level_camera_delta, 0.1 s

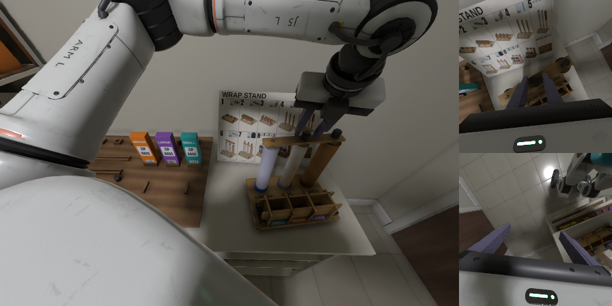R 474 214 -75, 0 100 0, -83 0 56, 128. L 209 250 330, 12 91 39, 96 0 -28, 37. Base. Head 34 45. Camera 526, 0 71 71, 100 0 0

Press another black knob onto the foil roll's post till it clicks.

R500500500 L499501499500500501501 B500500500
